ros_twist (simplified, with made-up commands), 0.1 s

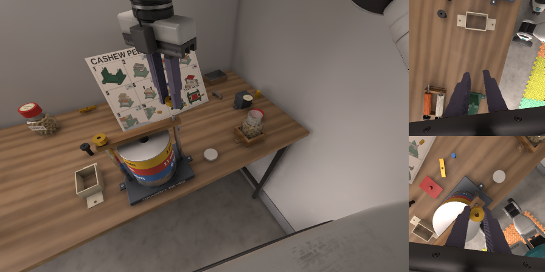R 474 -40 272, 0 0 -100, -72 -69 0, 26. L 429 380 303, 0 0 -100, -88 -48 0, 25. Base. Head -17 49. Camera 144 -23 507, 63 -19 -75, -29 -96 0

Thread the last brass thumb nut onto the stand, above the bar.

right_twist: {linear: {x: -0.004, y: 0.003, z: -0.083}, angular: {x: 0.00, y: 0.00, z: 0.00}}
right_gripper: {position: 0.000}
left_twist: {linear: {x: 0.000, y: 0.000, z: 0.000}, angular: {x: 0.00, y: 0.00, z: 0.00}}
left_gripper: {position: 0.025}
cmd_vel: {linear: {x: 0.000, y: 0.000}, angular: {z: 0.00}}
head: {pan: 0.00, tilt: 0.00}
